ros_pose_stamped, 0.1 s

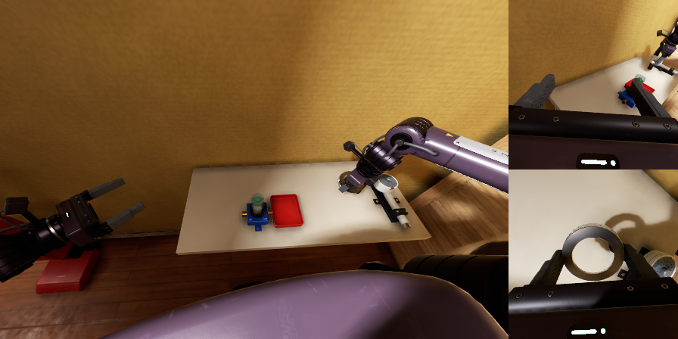R 404 -458 110, 24 -17 -96, 38 -89 25, 86. L 422 242 261, 57 -80 -17, -81 -59 8, 110. Base. Camera 127 -18 642, 61 -15 -78, -23 -97 0
right_pose: {position: {x: 0.4044, y: -0.4580, z: 0.1102}, orientation: {x: 0.967, y: 0.207, z: 0.101, w: 0.107}}
right_gripper: {position: 0.0857}
left_pose: {position: {x: 0.4219, y: 0.2415, z: 0.2608}, orientation: {x: 0.692, y: -0.324, z: 0.562, w: 0.319}}
left_gripper: {position: 0.1100}
base: {forward: 0.0000, left: 0.0000, turn_left: 0.000}

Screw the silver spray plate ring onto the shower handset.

right_pose: {position: {x: 0.4042, y: -0.5112, z: 0.1163}, orientation: {x: 0.951, y: 0.267, z: 0.084, w: 0.129}}
right_gripper: {position: 0.0757}
left_pose: {position: {x: 0.4221, y: 0.2414, z: 0.2607}, orientation: {x: 0.691, y: -0.324, z: 0.562, w: 0.319}}
base: {forward: -0.0001, left: -0.0001, turn_left: 0.000}
